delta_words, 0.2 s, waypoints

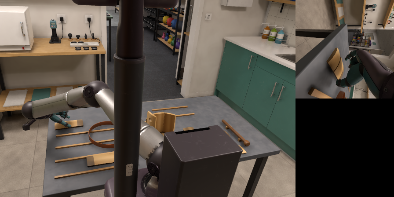R -365 700 1019, 70 67 25, -34 1 94, 50, tips 15 2 125, 15 90 125, 6 44 74, -10 40 66, -21 39 60. Base. Camera 729, 3 47 88, 100 -7 0

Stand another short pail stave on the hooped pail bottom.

R down 15 tipaway 0 close 6t500503500i500494500m500499500r500500500l500500500 B500500500
